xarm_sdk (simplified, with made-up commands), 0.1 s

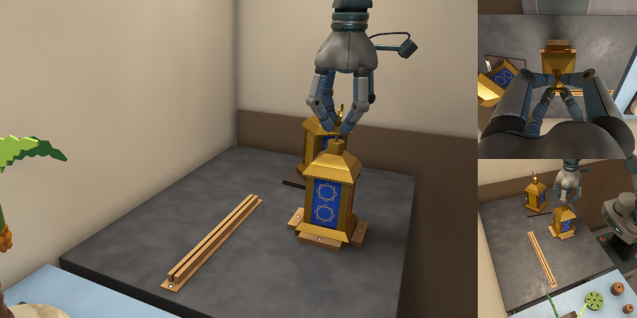R 461 -43 225, 0 0 -100, 70 71 0, 21, tips 0 -20 157, 21 0 157, 0 20 157, -19 0 157. Base. Camera 332 645 414, 41 -84 -36, -90 -44 1
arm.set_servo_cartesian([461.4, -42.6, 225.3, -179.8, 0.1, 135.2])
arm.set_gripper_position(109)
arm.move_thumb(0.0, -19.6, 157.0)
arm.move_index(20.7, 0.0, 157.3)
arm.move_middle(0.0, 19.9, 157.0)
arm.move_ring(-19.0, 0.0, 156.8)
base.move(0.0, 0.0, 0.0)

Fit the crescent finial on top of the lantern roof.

arm.set_servo_cartesian([461.6, -42.1, 224.9, -179.8, 0.1, 135.2])
arm.set_gripper_position(31)
arm.move_thumb(0.0, -9.9, 152.5)
arm.move_index(4.9, 0.0, 149.2)
arm.move_middle(1.0, 4.9, 150.0)
arm.move_ring(-5.8, 0.0, 150.1)
